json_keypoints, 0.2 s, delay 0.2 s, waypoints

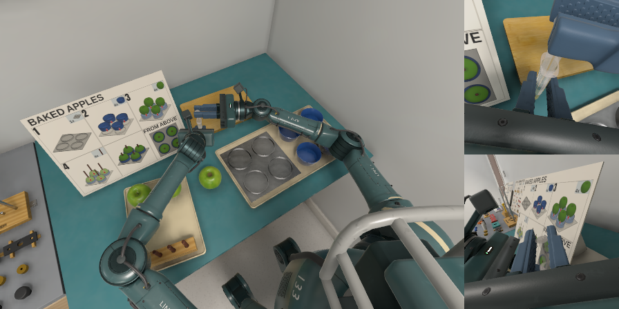R 671 -7 201, 49 87 1, 87 -49 0, 17. L 666 -4 113, 67 -44 -59, -54 -84 1, 15. Base. Camera 195 177 774, 42 -29 -86, -54 -84 2
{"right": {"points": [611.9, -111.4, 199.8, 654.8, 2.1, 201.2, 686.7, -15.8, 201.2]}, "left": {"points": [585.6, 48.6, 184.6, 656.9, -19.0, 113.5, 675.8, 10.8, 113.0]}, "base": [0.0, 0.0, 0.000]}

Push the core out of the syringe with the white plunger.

{"right": {"points": [612.0, -111.3, 168.4, 662.0, -1.7, 168.3, 679.5, -11.5, 168.1]}, "left": {"points": [584.8, 48.8, 191.7, 660.8, -12.6, 121.3, 671.5, 4.3, 121.0]}, "base": [0.0, -0.2, 0.000]}
